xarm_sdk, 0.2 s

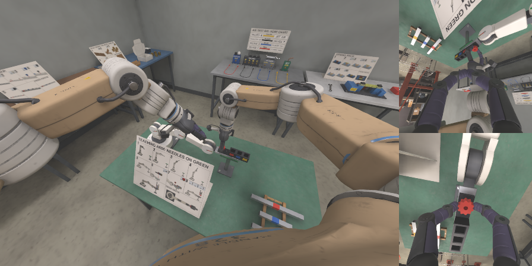R 458 -302 202, 0 -1 -100, 79 -61 1, 25, tips 0 -21 145, 0 21 146. L 408 -167 397, 1 -60 -80, 100 5 -3, 0, tips 0 8 146, 0 -1 145. Base. Camera 93 -32 760, 65 -25 -72, -36 -93 0
right.set_servo_cartesian([458.3, -302.0, 202.4, 179.4, 0.3, 52.6])
right.set_gripper_position(168)
right.move_thumb(0.0, -20.6, 145.0)
right.move_index(0.0, 20.9, 146.3)
left.set_servo_cartesian([408.2, -167.3, 396.5, -178.2, 36.6, 93.7])
left.set_gripper_position(0)
left.move_thumb(0.0, 8.2, 145.5)
left.move_index(0.0, -1.3, 145.4)
base.move(0.0, 0.0, 0.0)

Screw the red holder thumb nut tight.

right.set_servo_cartesian([456.1, -302.7, 203.5, 179.5, 0.3, 65.6])
right.set_gripper_position(210)
right.move_thumb(0.0, -24.6, 145.0)
right.move_index(0.0, 24.9, 146.3)
left.set_servo_cartesian([408.1, -167.3, 396.5, -178.2, 36.6, 93.7])
left.move_thumb(0.0, -21.5, 126.6)
left.move_index(0.0, 36.0, 115.3)
